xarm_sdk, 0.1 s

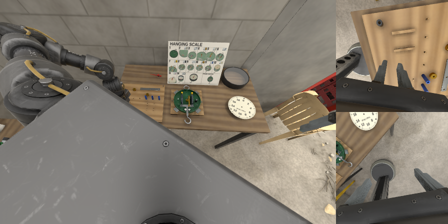R 422 -300 408, 0 0 -100, 0 -100 0, 110. L 255 471 80, 0 0 -100, 98 19 0, 26. Base. Head 34 63. Camera 102 36 725, 37 26 -89, 56 -83 0
right.set_servo_cartesian([421.8, -300.4, 407.8, -180.0, 0.0, 0.0])
right.set_gripper_position(850)
left.set_servo_cartesian([254.6, 471.0, 80.2, 179.9, -0.2, 101.0])
left.set_gripper_position(199)
base.move(0.0, 0.0, 0.0)
head.move(34.3, 63.1)

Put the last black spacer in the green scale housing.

right.set_servo_cartesian([422.0, -300.8, 407.7, -180.0, -0.1, 0.0])
left.set_servo_cartesian([215.9, 512.5, 79.1, 179.9, -0.2, 101.1])
base.move(-0.1, 0.0, 0.0)
head.move(34.3, 63.0)
